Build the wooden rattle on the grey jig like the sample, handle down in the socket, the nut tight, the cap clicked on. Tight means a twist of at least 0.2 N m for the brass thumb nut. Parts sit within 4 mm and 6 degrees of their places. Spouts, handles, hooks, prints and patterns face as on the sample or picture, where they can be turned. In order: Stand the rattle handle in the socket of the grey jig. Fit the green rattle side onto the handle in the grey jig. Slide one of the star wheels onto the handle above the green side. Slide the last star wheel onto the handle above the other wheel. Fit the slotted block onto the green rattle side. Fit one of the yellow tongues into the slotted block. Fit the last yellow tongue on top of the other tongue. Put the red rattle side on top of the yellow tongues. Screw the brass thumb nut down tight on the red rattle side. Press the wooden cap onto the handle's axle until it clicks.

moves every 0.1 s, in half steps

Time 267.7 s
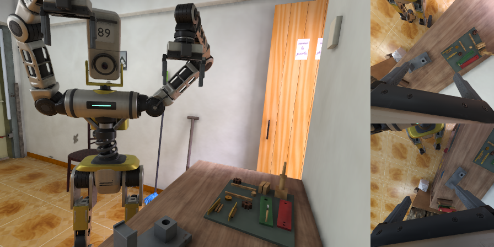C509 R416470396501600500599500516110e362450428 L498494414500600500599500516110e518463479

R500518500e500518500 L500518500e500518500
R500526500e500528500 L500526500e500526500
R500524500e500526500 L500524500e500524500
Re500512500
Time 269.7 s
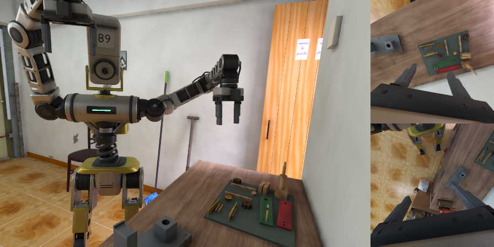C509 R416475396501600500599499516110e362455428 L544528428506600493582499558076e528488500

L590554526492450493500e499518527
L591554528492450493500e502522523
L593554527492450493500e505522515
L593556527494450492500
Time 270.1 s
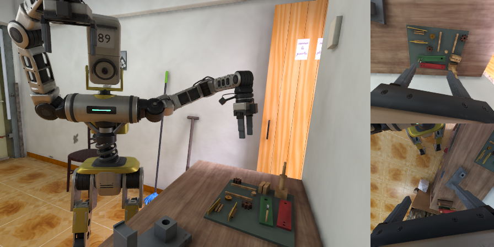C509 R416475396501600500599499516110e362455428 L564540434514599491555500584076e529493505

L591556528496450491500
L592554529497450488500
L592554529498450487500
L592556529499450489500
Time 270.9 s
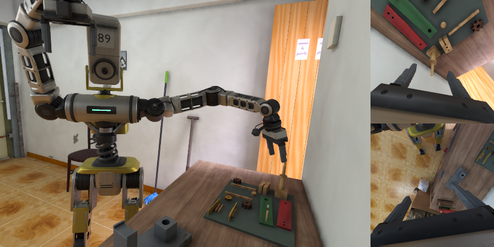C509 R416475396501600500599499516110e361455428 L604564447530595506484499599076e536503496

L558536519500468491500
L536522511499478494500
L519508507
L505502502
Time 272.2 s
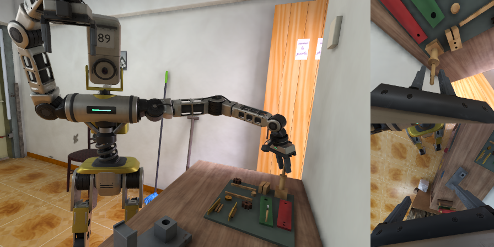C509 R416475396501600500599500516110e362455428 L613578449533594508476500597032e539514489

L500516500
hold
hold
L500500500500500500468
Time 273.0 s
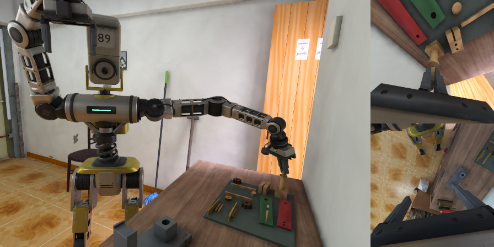C509 R416475396501600500599500516110e362455428 L613580449533594508476500597008e539515489

L498478501
L500454500
L500430500
L497416499
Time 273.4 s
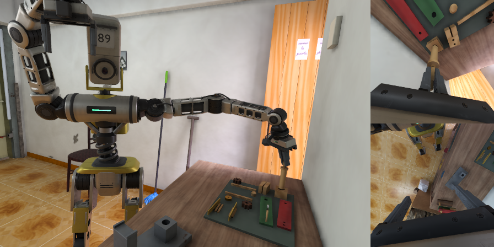C509 R416475396501600500599500516110e362455428 L612569449533594508476500597008e539512490

L487416491500502500500
L471426481500510500500
L449448467500530500500
L429470454500550500500
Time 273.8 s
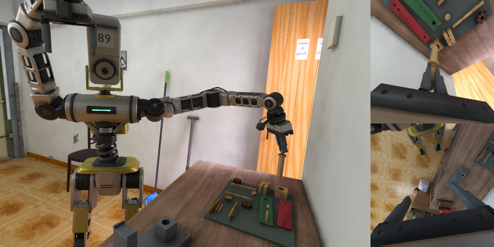C509 R416475396500600500599500516110e362455428 L604555443535594503492500600008e537505494

L414490446500558500500
L408504442499558503500e482470531
L405510441499558503500
L403510440501558502500
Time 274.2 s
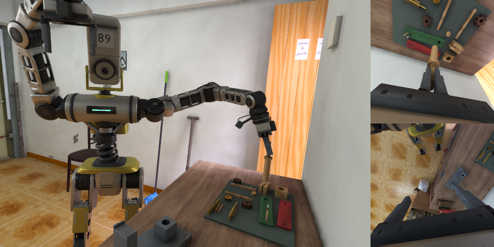C509 R416475396500600500599500516110e362455428 L584555431532594488536500593008e533499501

L403508440500556500500
L405508439498556501500
L405508439499556503500
L403510440501556502500
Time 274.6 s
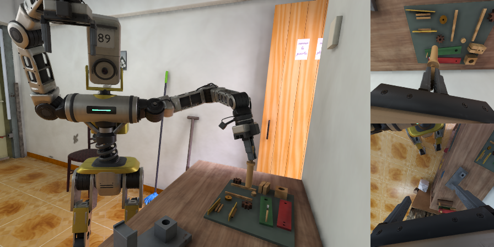C509 R416475396500600500599500516110e362455428 L562557417524594476572500570008e533500501

L402510443500558500500
L402508443500558500500
L404506442498556501500
L404508444499556503500
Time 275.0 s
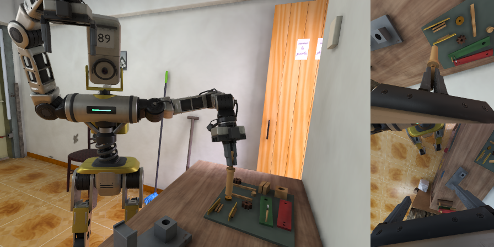C509 R416475396500600500599500516110e362455428 L541559405511594468595500533008e537507496

L403508445501556502500
L401508445500556500500
L403508445500556500500
L403508445500556500500
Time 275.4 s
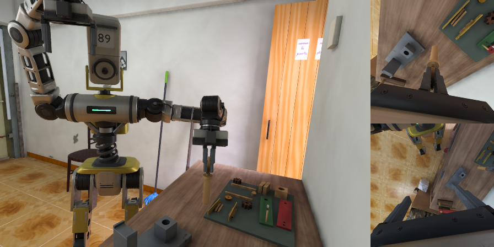C509 R417475396500600500599500516110e362455428 L519560392496594466599500490008e540527480

L401508445500556500500
L401508445498556501500
L407508449498552501500
L415508456500548500500
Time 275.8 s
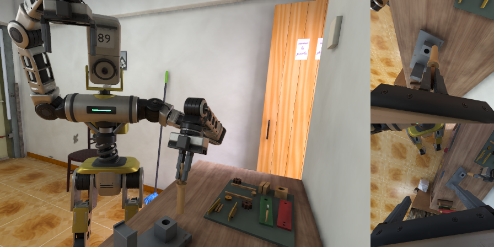C509 R416475396500600500599500516110e362455428 L498562381483594470587500450008e535543458

L435506467500536500500
L458502478500522500500
L482500491498512501500
L496500497
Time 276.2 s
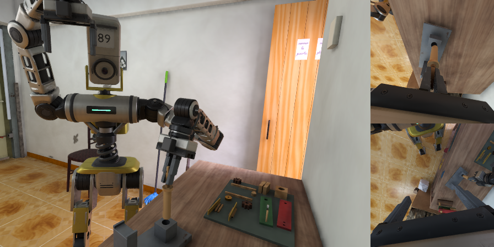C509 R416475396501600500599500516110e362455428 L491563377479594473578500437008e530546448

hold
L500500500
L500502500
L498510505
L497518508501500502500
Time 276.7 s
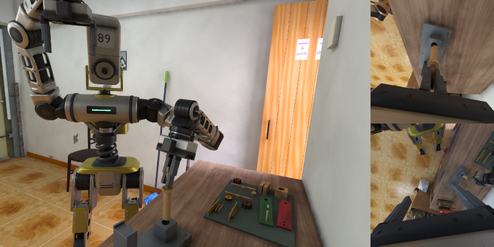C509 R416475396501600500599500516110e362455428 L490564377479594473578500437008e530546449

L498520505
L500520500
L500524500
L500530500
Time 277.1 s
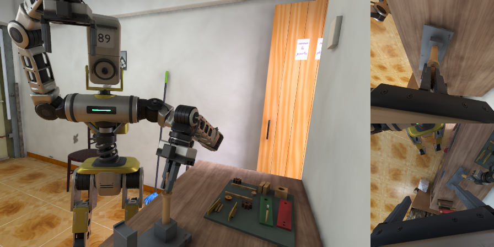C509 R416475396501600500599499516110e362455428 L490568378478594473578501437008e531548451

L500538500
L500540500
L500534500e502502510
L500524500
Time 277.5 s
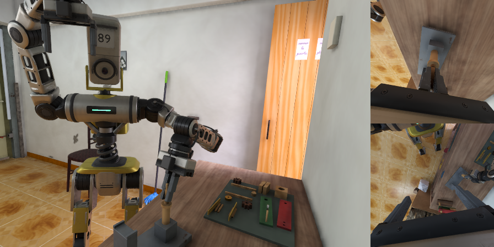C509 R416475396501600500599500516110e362455428 L490577377478594473578501437008e531549454

L500512500
hold
hold
hold
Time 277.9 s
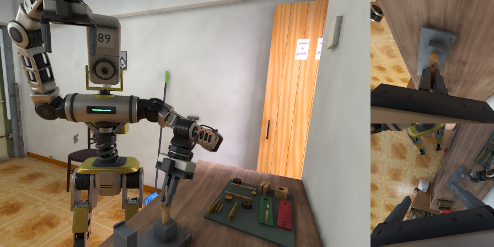C509 R416475396501600500599499516110e362455428 L490578377478594473578500437008e531550454

L500502500502500499516
hold
hold
L500500500
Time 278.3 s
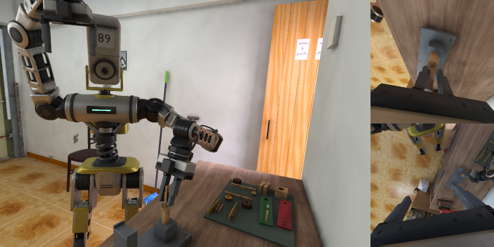C509 R416475396501600500599499516110e362455428 L490578377478594474578501437024e531550454

L500488500
L500468500
L504446505
L512430512
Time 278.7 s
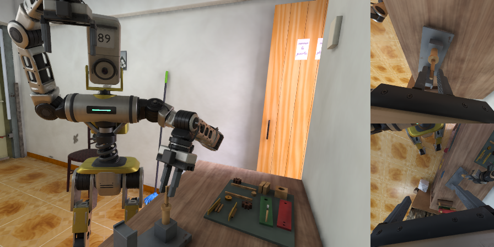C509 R416475396501600500599499516110e362455428 L491570378478594474578501437024e531548453

L531440527502498499535
L555474549506494495500
L570508562510490493500
L574530567510490493500
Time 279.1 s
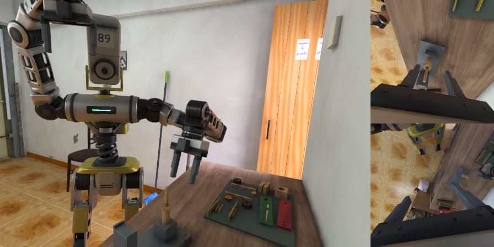C509 R417475396501600500599499516110e362455428 L503566389483596477581501442059e536541462

L577540563508492494500
L579542560508492494500
L584542555508492494500
L586540550508492494500
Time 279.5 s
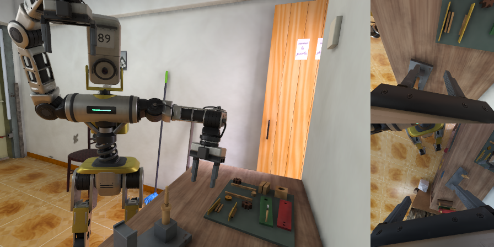C509 R416475396501600500599499516110e362455428 L521575402489598482585500447059e540528481

L589540546509490496500
L590540541509490496500
L593540538508492494500
L595540532510492493500
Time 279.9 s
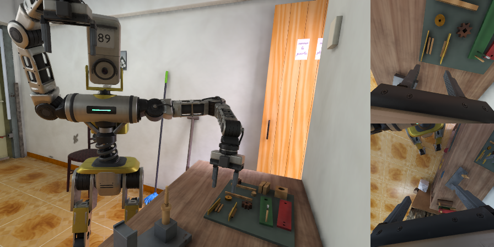C509 R416475396501600500599499516110e362455428 L541584411493599488588500453059e539515488

L595538528509492496500
L596538525509492496500
L598536520508492494500
L599536517509492496500
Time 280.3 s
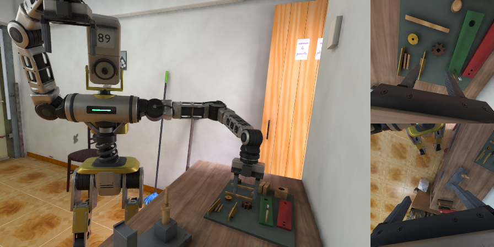C509 R416475396501600500599499516110e362455428 L563592417497600495591501458059e540520486

L597536513507494497500
L592534512506494495500
L574526511506494495500
L550518507505496497500
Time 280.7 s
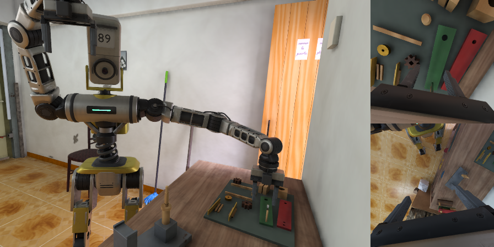C509 R417475396501600500599499516110e362455428 L581599420499600500593501462059e539534479

L528510502
L511504499
hold
hold
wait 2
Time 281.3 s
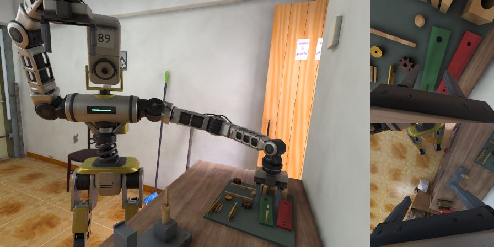C509 R416475396501600500599500516110e362455428 L583600420499600500593501463059e539537476

L500516500499498498492
L500530500
L500534500
L500528500
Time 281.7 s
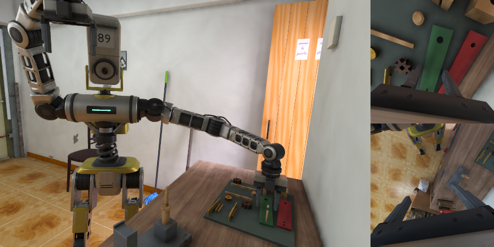C509 R416475396501600500599500516110e362455428 L583605420500600500593500463051e539538475

L500518500
L500506500
hold
hold
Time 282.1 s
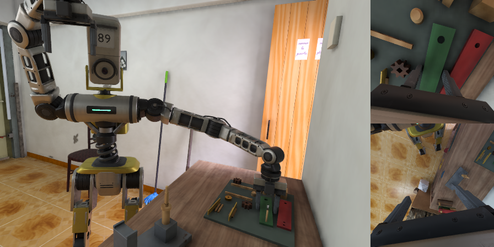C509 R416475396501600500599500516110e362455428 L583607420500600500593500463051e538539475

hold
L500500500500500500460
L500500500500500500460
L500500500500500500460
L500500500500500500490
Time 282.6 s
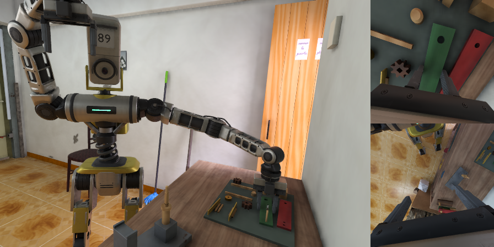C509 R416475396501600500599500516110e362455428 L583607420500600500593500463042e538539475

L497488499500500500490
L492468497500502500490
L473454486
L443452469500504500500
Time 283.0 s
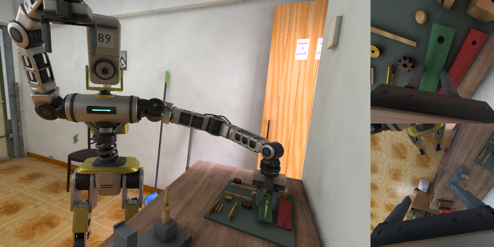C509 R417475396500600500599500516110e362455428 L581601418500600500593500463042e539536477

L422452457501508502500
L414454455501508502500
L411456454500506500500
L411456454500506500500e499502480
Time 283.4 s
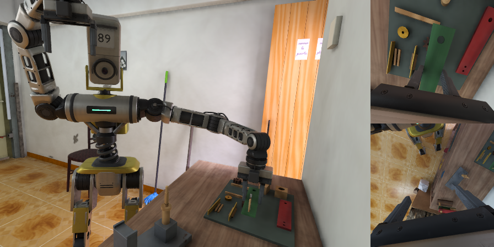C509 R416475396500600500599500516110e362455428 L562591409501600500591499458042e539535477

L411456454501508502500
L411456452499508503500
L411458454498508501500
L411458454500508500500
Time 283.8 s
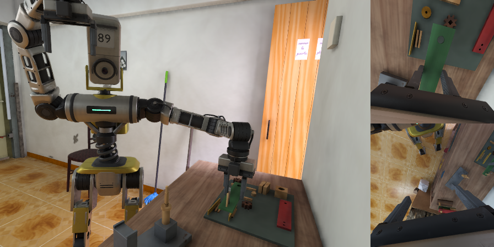C509 R417475396500600500599500516110e362455428 L543581398500600500588500452042e538538469

L413458453500508500500
L413458453501508502500e485502436
L411456454501506502500e487480435
L411456454500506500500e485472436
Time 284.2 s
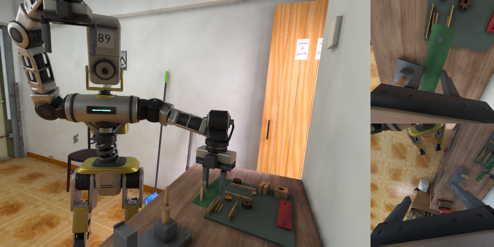C509 R416475396500600500599500516110e362455428 L523572388500600500585500448042e535539455

L411456454498508501500e480470434
L411456454498508501500e475464434
L411458454500508500500e473452433
L411458454501508502500e465450432
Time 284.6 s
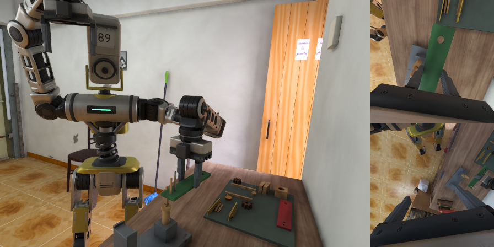C509 R416475396501600500599499516110e362455428 L504562377501600500582500443042e530530440

L413456453499506503500e460448435
Re497496499 L411458454498508501500e456440439
L420480458e456448450
L437514466500504500500e465480464
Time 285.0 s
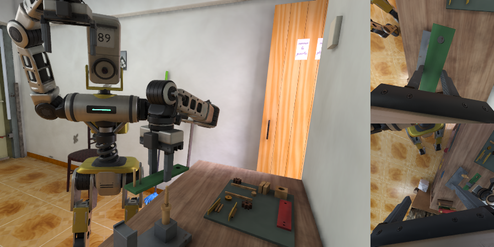C509 R416475396501600500599499516110e361455428 L485555367500600500579500439042e520518427

L460538477500504500500e479508479
Re501502502 L482542491e492514493
L495530498
L500512500
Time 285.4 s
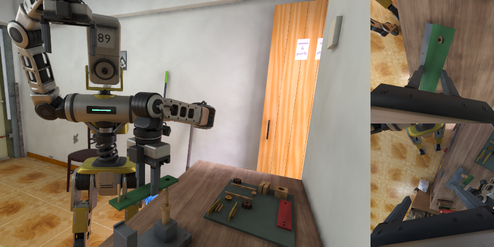C509 R416475396500600500599500516110e362455428 L479563364501600500578500437042e517520424

hold
hold
L500508500
L499518498
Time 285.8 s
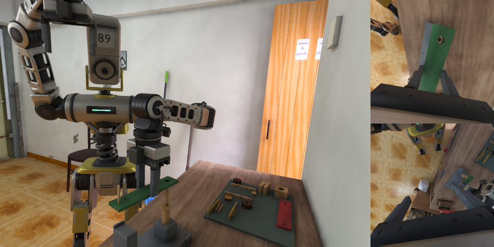C509 R416475396501600500599500516110e362455428 L479563364500600500578500437042e517521424

L499528498
L500532500
L500536500
L500540500
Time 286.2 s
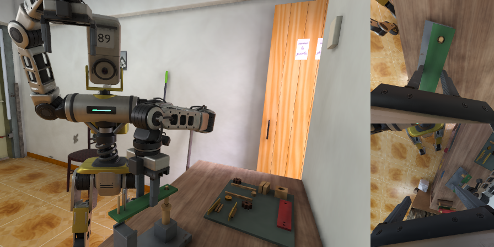C509 R416475396501600500599500516110e362455428 L479570364500600500578500437042e517524424

L500536500
L501528502
L500514500
hold
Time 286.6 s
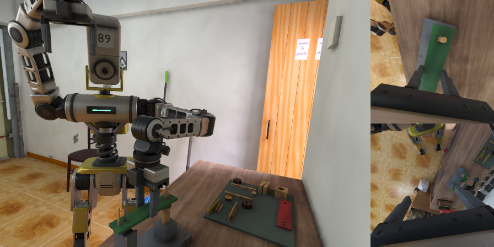C509 R416475396501600500599500516110e362455428 L479577364500600500578500437042e518527425

hold
hold
L499504503
L499510503
L500512500
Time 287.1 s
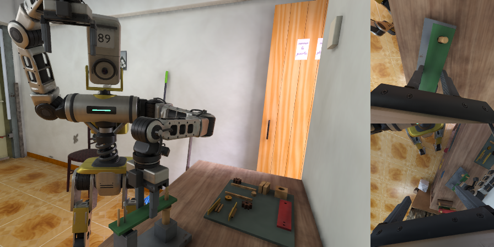C509 R416475396501600500599500516110e362455428 L479578364500600500578500437042e518527425

L500512500
L500512500
L500510500
L500506500
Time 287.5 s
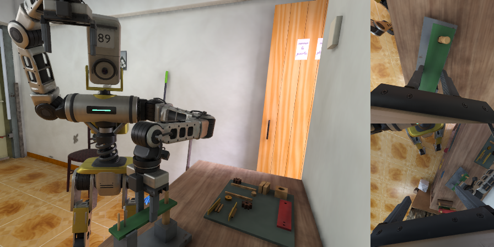C509 R416475396501600500599500516110e362455428 L479580364500600500578500437042e518529425

hold
hold
L500502500500500500515
hold
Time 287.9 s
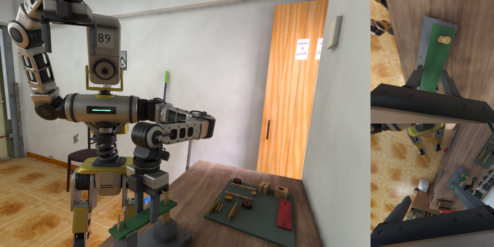C509 R416475396501600500599500516110e362455428 L479581364500600500578500437058e518529425

hold
hold
L501488502
L502466504
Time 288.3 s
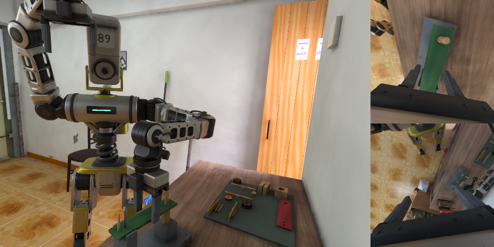C509 R416475396501600500599500516110e362455428 L479579364500600500578500437057e518528425

L511450515500500500506
L527446534500504500500
L544464554500508500500e547480553
L556494571501510502500
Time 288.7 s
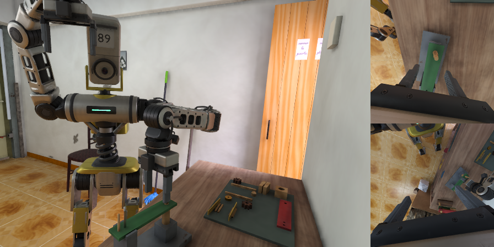C509 R416475396501600500599499516110e362455428 L486570373500600500575499434063e524524431

L564516578501510502500
L567524579500510500500
L570524577500512500500
L571524575502512499500
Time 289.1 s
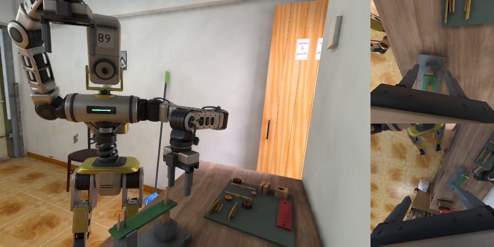C509 R416475396501600500599499516110e362455428 L501575391500600499569500428063e535525451

L576524570502510499500
L579526564500510500500
L582526561500512500500
L586524559502512499500
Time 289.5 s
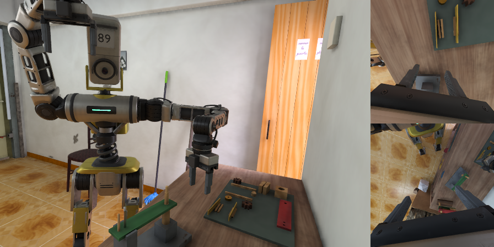C509 R416475396501600500599499516110e362455428 L519580405500600499563500422063e540525472

L588524554502510499500
L591524547500510500500
L594524544500512500500
L594524539500512500500
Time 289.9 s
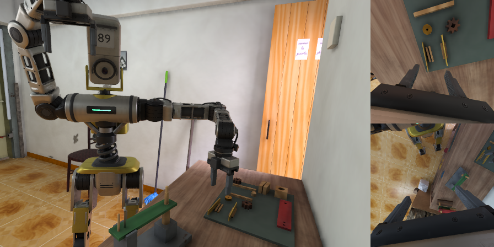C509 R416475396501600500599499516110e362455428 L539586416500600500556500417063e540522486

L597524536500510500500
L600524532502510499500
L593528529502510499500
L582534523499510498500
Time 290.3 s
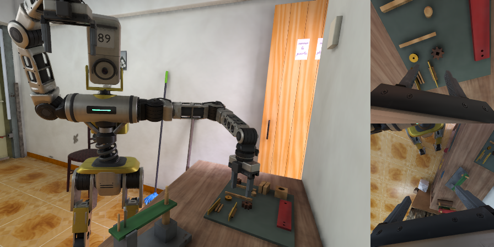C509 R416475396501600500599499516110e362455428 L560592423499600500550501413063e539521490

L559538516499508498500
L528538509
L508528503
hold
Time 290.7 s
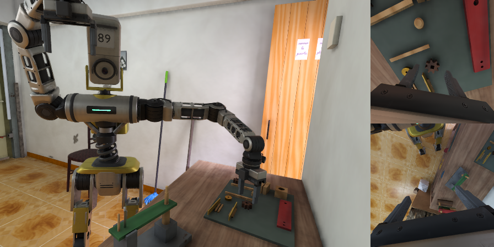C509 R416475396501600500599499516110e362455428 L566599425500600500548500412063e540522488

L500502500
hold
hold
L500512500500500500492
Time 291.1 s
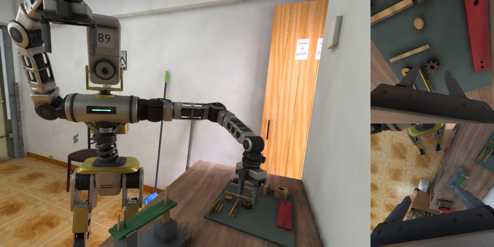C509 R416475396501600500599500516110e362455428 L566599425500600500548500412063e540522488

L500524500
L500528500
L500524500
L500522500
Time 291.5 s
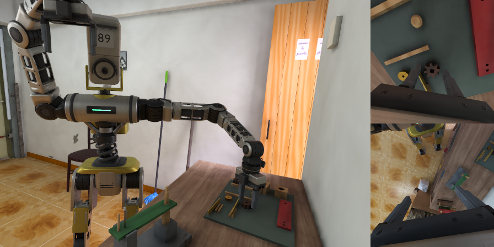C509 R416475396501600500599499516110e362455428 L566603425500600500548500412055e540523487

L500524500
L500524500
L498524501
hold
